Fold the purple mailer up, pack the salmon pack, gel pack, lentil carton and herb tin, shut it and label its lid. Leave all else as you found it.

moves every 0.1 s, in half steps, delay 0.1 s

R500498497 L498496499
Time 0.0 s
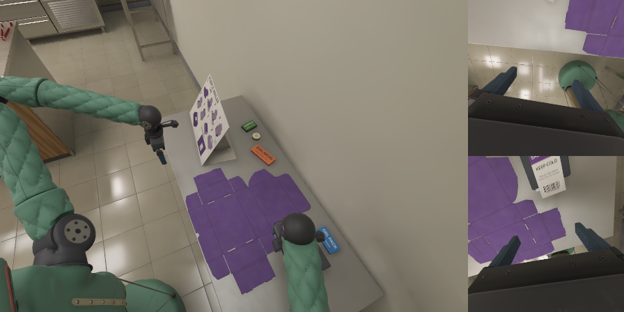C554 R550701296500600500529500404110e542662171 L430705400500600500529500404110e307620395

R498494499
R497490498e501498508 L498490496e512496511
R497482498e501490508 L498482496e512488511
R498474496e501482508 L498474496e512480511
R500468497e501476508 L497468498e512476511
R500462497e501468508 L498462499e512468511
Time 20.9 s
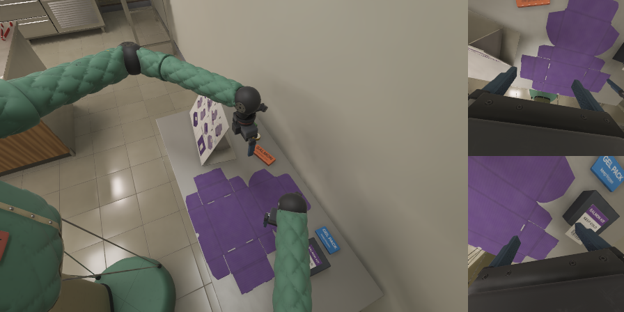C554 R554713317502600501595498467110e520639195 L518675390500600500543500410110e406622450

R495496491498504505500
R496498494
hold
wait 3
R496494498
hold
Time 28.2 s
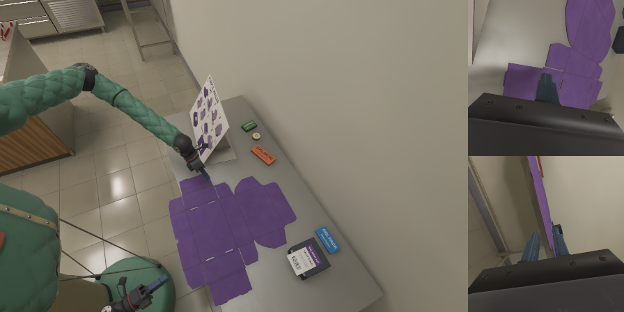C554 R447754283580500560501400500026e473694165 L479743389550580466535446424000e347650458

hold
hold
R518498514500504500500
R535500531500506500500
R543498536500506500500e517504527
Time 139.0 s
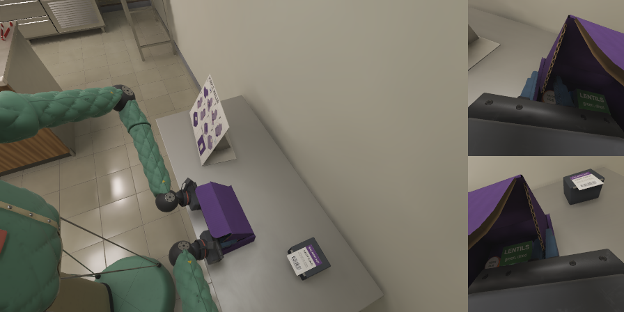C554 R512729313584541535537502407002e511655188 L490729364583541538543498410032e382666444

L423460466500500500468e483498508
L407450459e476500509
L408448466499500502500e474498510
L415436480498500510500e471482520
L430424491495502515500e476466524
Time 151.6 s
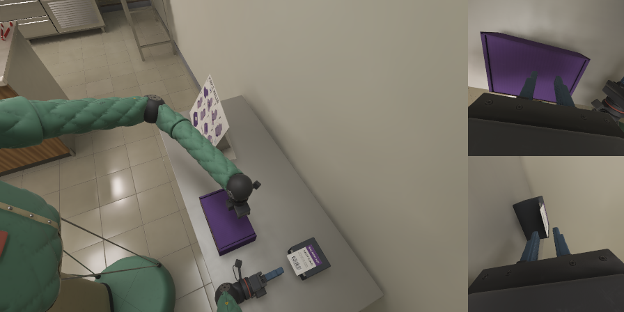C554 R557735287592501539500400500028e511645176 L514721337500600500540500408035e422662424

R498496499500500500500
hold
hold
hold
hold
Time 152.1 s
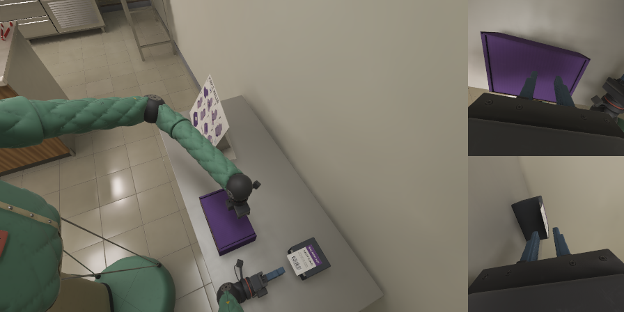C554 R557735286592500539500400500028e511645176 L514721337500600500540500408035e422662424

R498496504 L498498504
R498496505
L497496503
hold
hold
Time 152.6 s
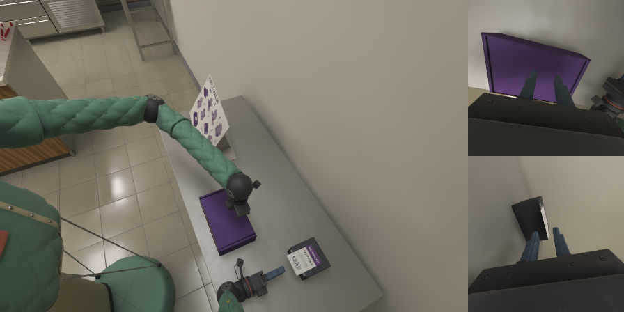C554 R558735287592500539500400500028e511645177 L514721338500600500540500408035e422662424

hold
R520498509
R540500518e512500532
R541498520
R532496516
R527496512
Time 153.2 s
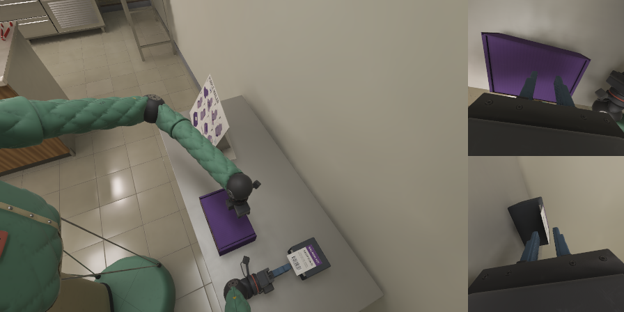C554 R566735291592500539500400500028e513645181 L514721338500600500540500408035e422662424

R524496510
R515496506
hold
hold
R497498503500500500472
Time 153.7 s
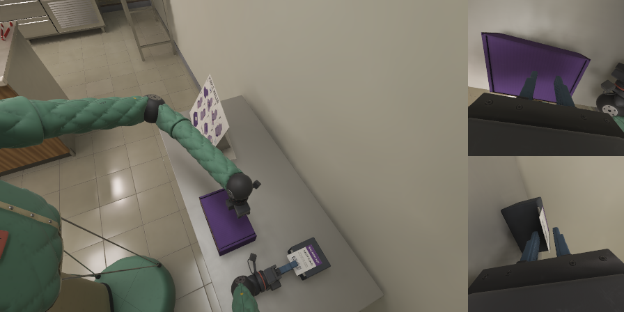C554 R570735292592500539500400500028e513645182 L514721338500600500540500408035e422662424

hold
R497496501
hold
R496492498
R490476498e505490504
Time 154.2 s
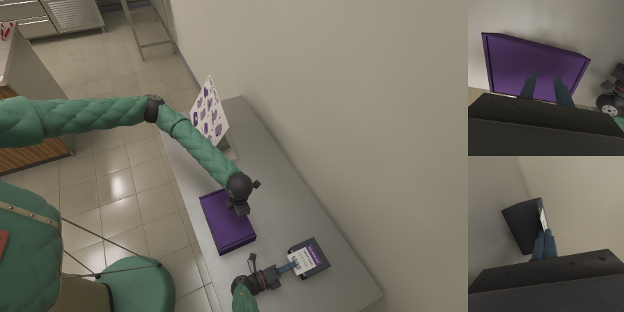C554 R570735292592500539500400500000e513645182 L514721338500600500540500408035e422662424

R485458495e505478493
R481448494e504476486
R475448493e501478483
R451456496499500502500e499484482
R429462497498500504500e496490483
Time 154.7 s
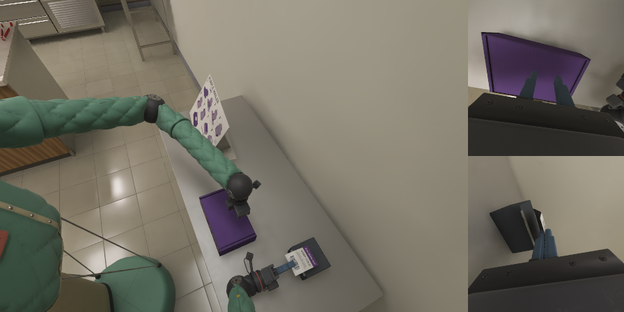C554 R561723290592502539502400500000e514638176 L514721338500600500540500408035e422662424

R407476498497500507500e494500484
R397486501497498507500e494506493
R393494501497498507500e495514498
R393496501497500507500e495520502
R394498502497500507500e497522507
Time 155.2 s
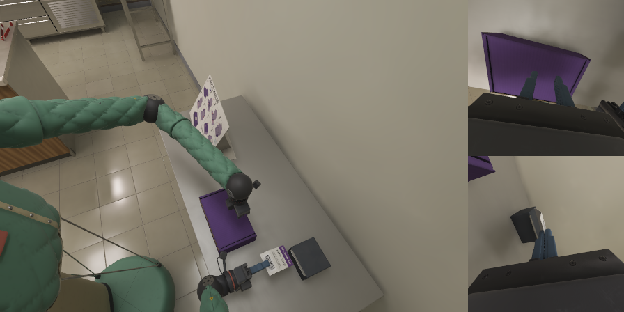C554 R533721290591510539509401504000e511639171 L514721338500600500540500408035e422662424

R392498503497498507500e496524509
R394498503497498507500
R396498509497500507500e480550500
R417500540498500505500e487560529
R443500575e505556572
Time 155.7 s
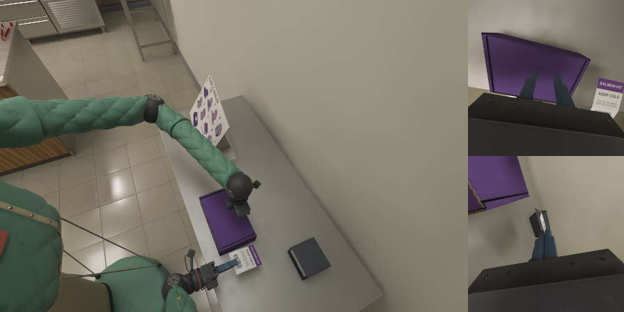C554 R508721296590517540516402507000e508650174 L514721338500600500540500408035e422662424

R457500597e514550598
R462502601e511546603
R464502602e507542604
R463504599e502540604
R468516588e497540592
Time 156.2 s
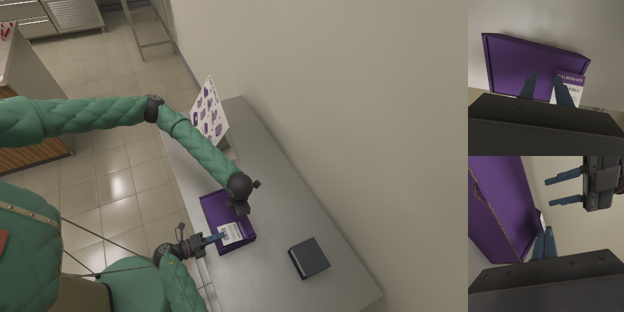C554 R499722320590517540516401507000e510663201 L514721338500600500540500408035e422662424

R473526571e490538577
R484518541
R493504512
hold
hold
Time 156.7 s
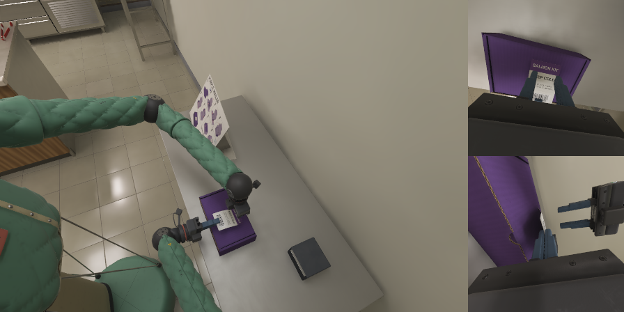C554 R495726330590517539516401507000e508669211 L514721338500600500540500408035e422662424

R498498499
hold
hold
R498498499
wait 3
R498516499 L499540502
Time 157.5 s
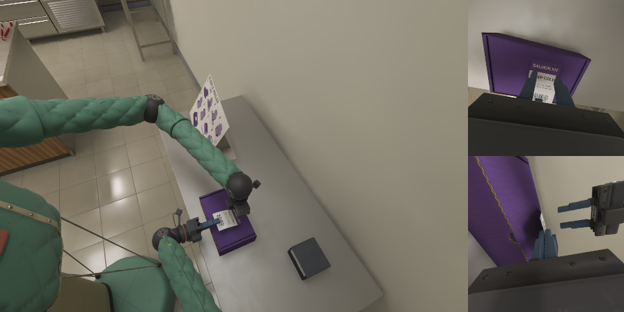C554 R496726330590517540516401507000e508668211 L514721338500600500540500408035e422662424

R498530499 L501580503
R498524499 L499576502
R498506499500500500510 L500546500
R496498498498500499508 L498520499e503506493
Le506500496
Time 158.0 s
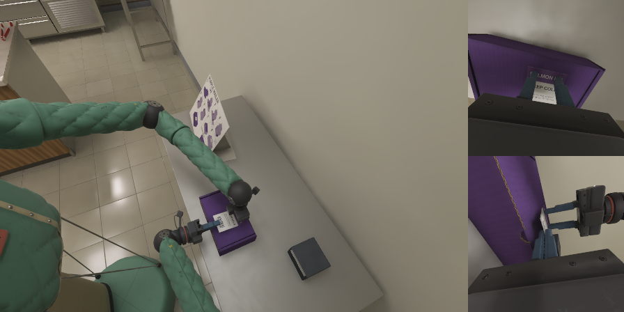C554 R496731330590517540516401507000e507671211 L514735338500600500540500408034e420667421

hold
R493496497
R476494490e501500503
R457490479500500500540e496504498
R450484469500500500540e487514479
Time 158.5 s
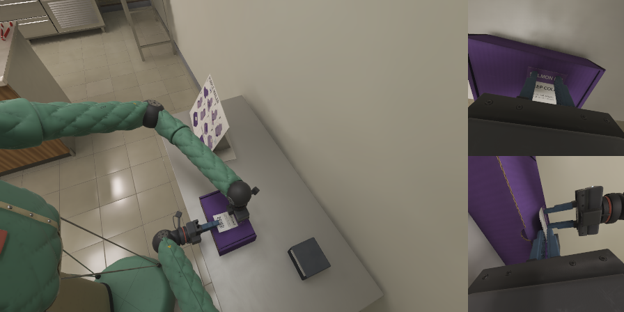C554 R491730328590517540516401507006e507671211 L514735338500600500540500408034e420667422

R449478456500500500540e474528449 L495504498
R453472438502500501534e466532419 L478490490
R456470417e464524403 L463476486
R459460414e462514398 L458480482
R463458416e462504398 L460500482
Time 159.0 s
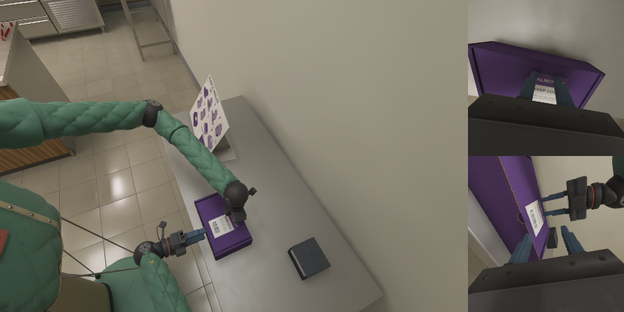C554 R481724313590518540516402507060e498678190 L509732336500600500540500408035e418667423

R474458414e476484406 L474518491
R489460415e492460414 L490522498
R512464413e496442409 L497516501
R526468420e496436411 L496506500
R520480450 L481490494
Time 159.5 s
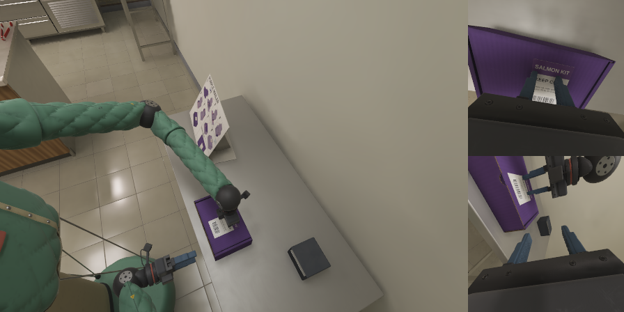C554 R478713289590518540516402507060e494667164 L505735334500600500540500408034e417669423

R504492486 L463474486
L456482485
L460504487
L475520491
L492522499
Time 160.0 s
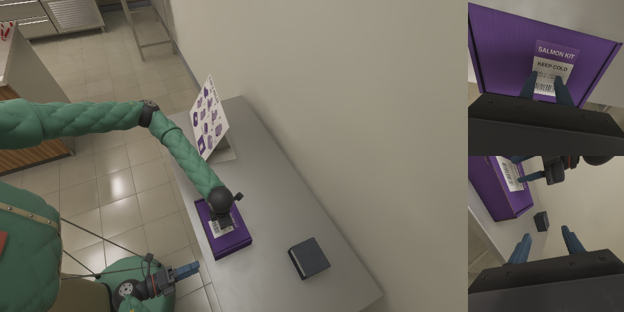C554 R480712285590517540516402507060e494666162 L497734330500600500540500408035e413671425

L498514499
hold
hold
hold
hold
hold
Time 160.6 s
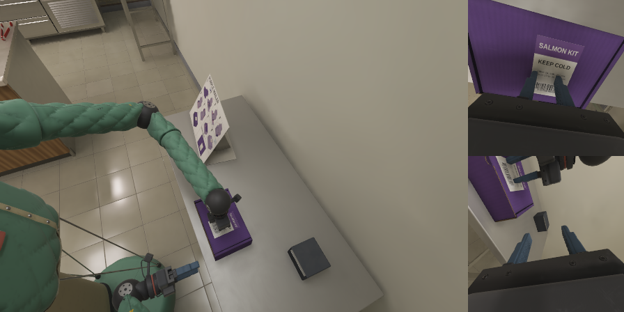C554 R480712285590517540516402507060e494666162 L496735330500600500540500408034e413671424

L497470503
L492432508500500500525e506472516
L476420529e491460535
L460434552e466464548
R495496502498500499500 L448450569e447470555
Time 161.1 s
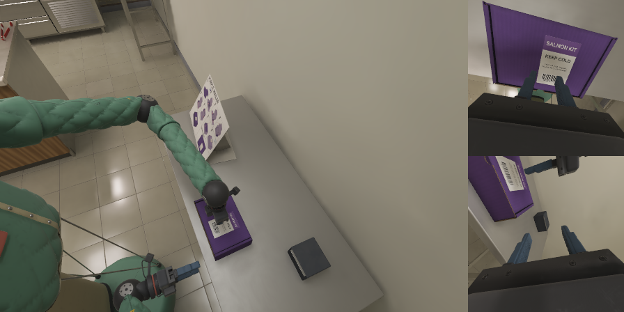C554 R480712285590517540516402507060e494666162 L492721336500600500540500408059e409664432

L444462572e441470555
R497498501 L445468574e436470555
L447468575e434470552
L446470573e433468549
L446468574
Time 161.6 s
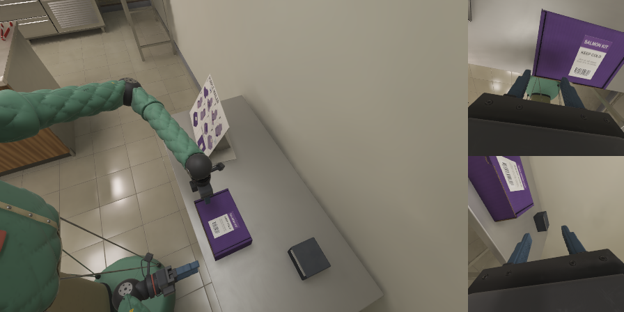C554 R480712285590518540516402507060e494666162 L477712356501600500540500408059e390655447

L446468574
L448470569
L465480544
hold
L500498500
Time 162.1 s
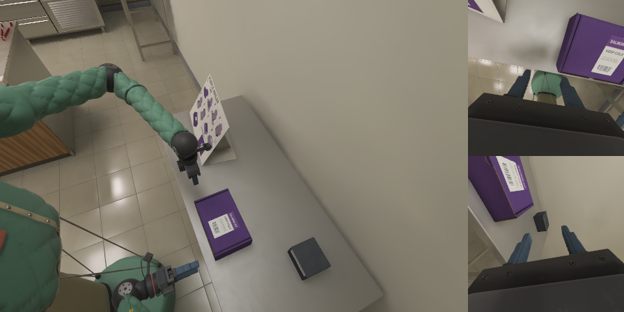C554 R480712285590518540516402507060e494666162 L467707370501600500540500408059e375648455

hold
L499498497
hold
L495496496
hold
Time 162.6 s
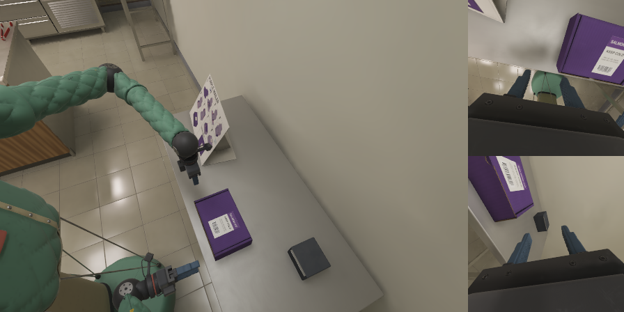C554 R480712285590518540516402507060e494666162 L467707370500600500540500408059e375648455

L497498497
hold
hold
hold
L520514459500498500476
L542530420e586540455
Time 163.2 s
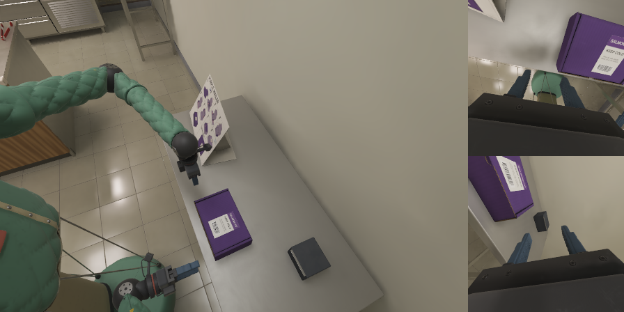C554 R480712285590518540516402507060e494666162 L469708367500600500541500409056e379651454

L552536401
L551534402
L547536403
L547534407e583542431
L548536405e582538427
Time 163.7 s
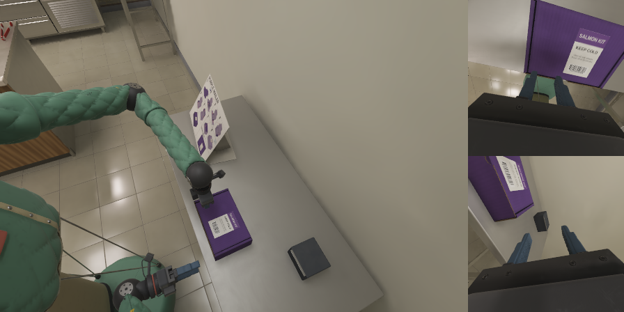C554 R480712285590518540516402507060e494666162 L485720338500600500541500409035e403663437

L545538413e572536427
L532554433498498499500e546538440
L519564462e520534459
L507560484
L499538497
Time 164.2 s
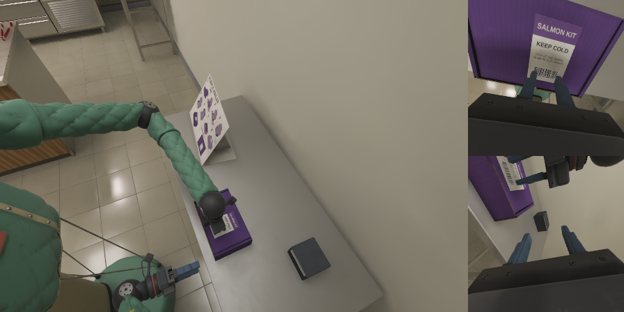C554 R480712285590518540516402507060e494666162 L492734325499600500542500409035e413672423

L496518500
hold
hold
hold
hold
hold
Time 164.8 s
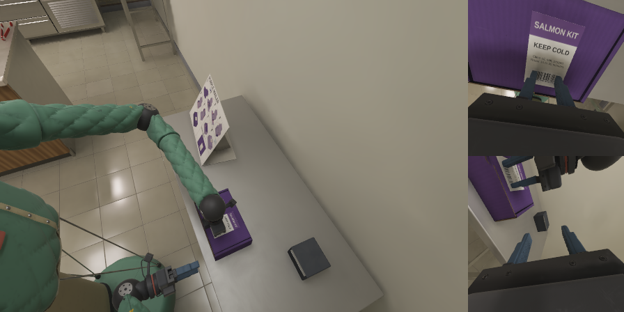C554 R480712285590518540516402507060e494666162 L492735325500600500542500409035e413673423

L497466503
L493426506500500500525
L482414525e497462531
L464428547e477460547
L453446567
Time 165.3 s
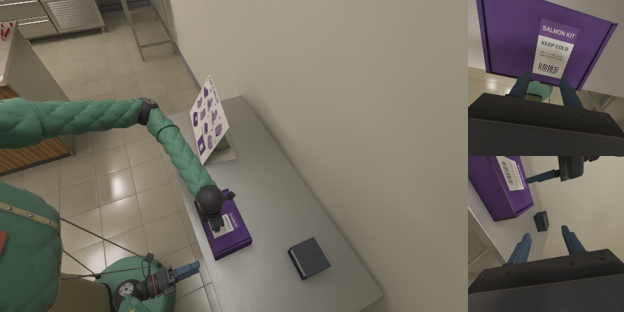C554 R480712285590518540516402507060e494666162 L487719332501600500542500409060e411666430

L446462577
L447472581
L448472580
L449472576e431464553
L448472580e427458553
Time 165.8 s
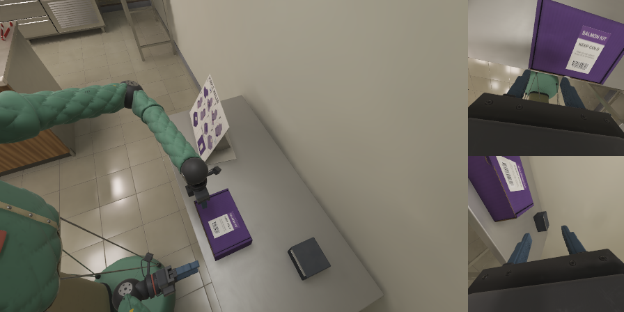C554 R480712285590518540516402507060e494666162 L473711354501600500542500409060e391657446

L448472578e424462548
L450474574e427462542
L466482546
hold
hold
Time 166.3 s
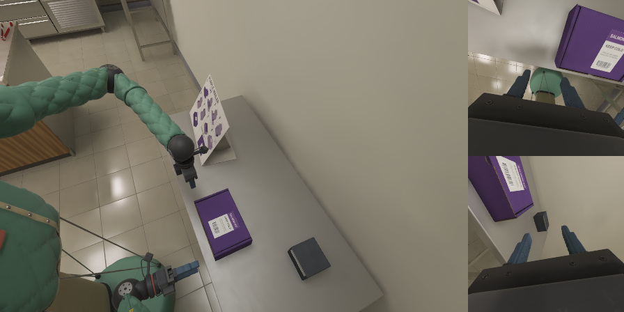C554 R480712285590518540516402507060e494666162 L465707366501600500542500409060e376649455

hold
hold
hold
hold
L497496501
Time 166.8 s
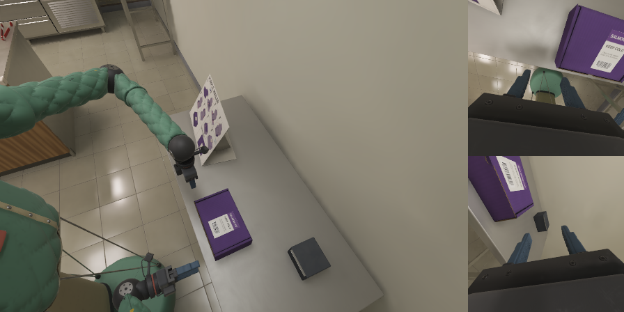C554 R480712285590518540516402507060e494666162 L465707366500600500542500409060e376649455

hold
hold
hold
hold
L498498499
